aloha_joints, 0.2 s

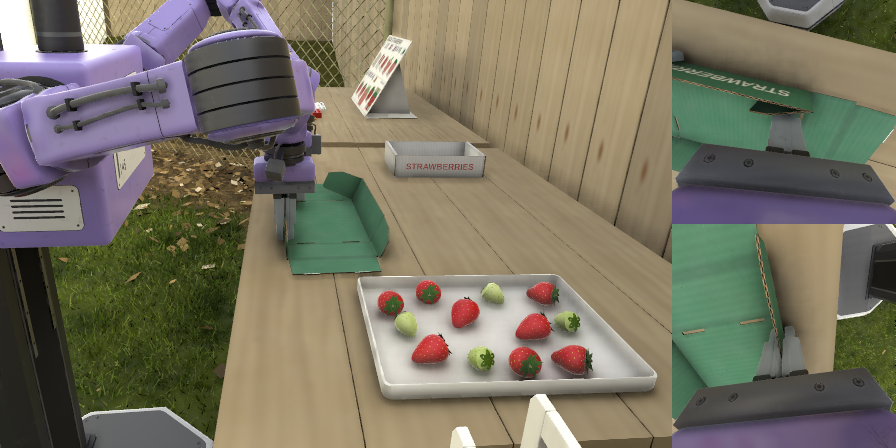R joints 109 29 74 120 -51 -92 24, 373 -40 14, 0 0 -100, -100 0 0, 5. L joints 141 34 39 124 -39 -58 74, 404 114 25, 0 -17 -99, 1 99 -17, 0. Torso joints 600. Camera 340 -865 364, 13 92 -38, 99 -13 3
[2.465, 0.600, 0.686, 2.164, -0.684, -1.009, 1.286, 0.00, 1.901, 0.513, 1.294, 2.089, -0.898, -1.600, 0.419, 0.06, 0.600]

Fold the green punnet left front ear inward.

[2.455, 0.549, 0.721, 2.146, -0.659, -0.994, 1.308, 0.00, 1.891, 0.518, 1.293, 2.087, -0.909, -1.593, 0.410, 0.00, 0.600]
